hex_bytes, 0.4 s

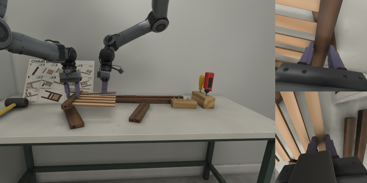R -189 244 930, -9 100 -1, -10 0 99, 25. L -330 244 821, 7 100 0, -99 7 -10, 39. Base. Camera 349, 1 25 97, 100 -4 0

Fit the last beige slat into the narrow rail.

7FA7FF81C7FA85C806FFF800800800800800800FFF800800800
